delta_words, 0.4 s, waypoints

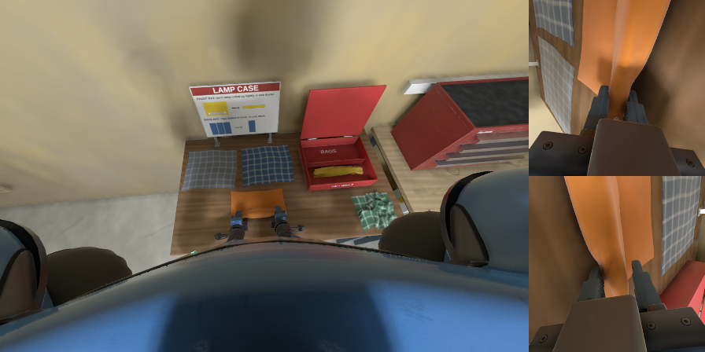R 69 888 248, -7 71 70, -7 -71 71, 40. L -128 888 228, -7 71 70, 7 71 -70, 24. Base. Head -6 63. Camera 919, 0 89 46, 100 0 0

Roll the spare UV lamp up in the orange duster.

R away 1 tipaway 0 close 3 L right 0 tipaway 0 close 8 B500500500
